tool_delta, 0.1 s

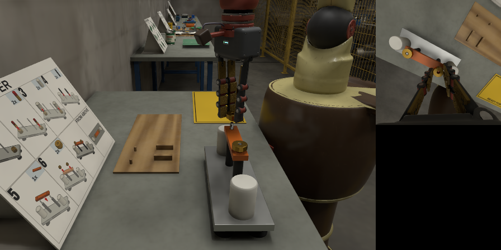R 101 227 591, 2 100 1, -51 0 86, 28. Camera 410, 0 41 91, 100 0 0

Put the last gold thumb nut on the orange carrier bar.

R501500505500500500492
